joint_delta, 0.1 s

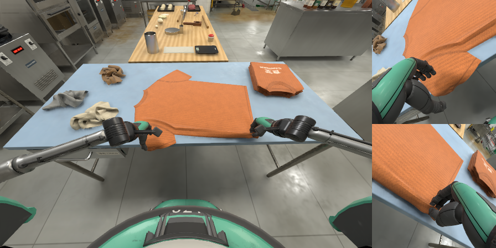R joints 26 82 -50 120 36 -43 56, 431 -323 838, 0 0 -100, 100 2 0, 0, tips 16 47 121, 20 60 126, 4 57 125, -12 53 122, -27 55 109. L joints 36 62 -59 133 26 -75 68, 388 170 860, -7 -1 -100, -100 -1 7, 65, tips 15 -7 124, 21 -87 126, 4 -87 125, -12 -87 122, -27 -90 109. Torso joints 290. Base. Head 0 48. Camera 112 0 1337, 61 0 -79, 0 -100 0

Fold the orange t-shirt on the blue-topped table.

R500500500500500500500500t503522488i500480492m501492496r500500500l500500500 L504486502466485524489500t500500500i500500500m500500500r500500500l500500500 B500500500
